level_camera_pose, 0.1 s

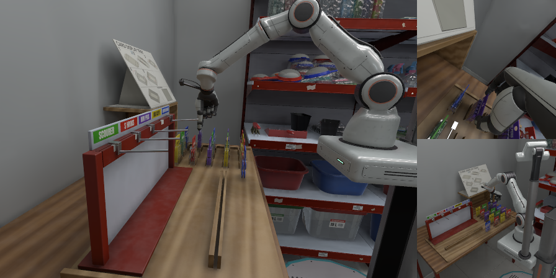R -32 211 1159, -6 100 1, 8 0 100, 42, tips 21 23 177, 22 109 178, 9 63 90, -14 58 80, -31 59 73. Base. Camera 356, 1 24 97, 100 -4 0
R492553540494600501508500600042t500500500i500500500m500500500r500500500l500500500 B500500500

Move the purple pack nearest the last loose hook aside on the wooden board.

R493545538494600500508500600027t501511499i501489499m500501500r500501499l500500499
